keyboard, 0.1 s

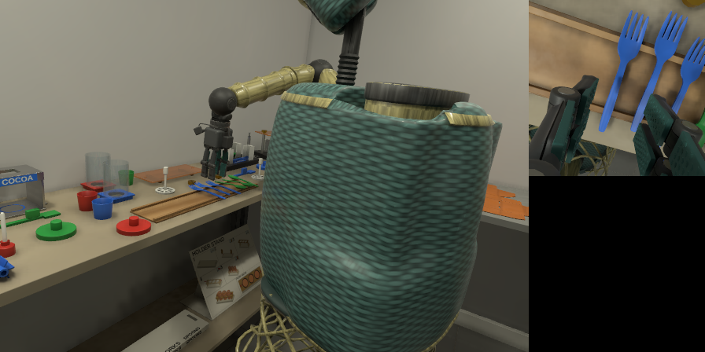R -135 311 1125, -6 100 4, 52 -1 86, 46. Base. Camera 404, 3 26 96, 99 -10 0

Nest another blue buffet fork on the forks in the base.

> f2
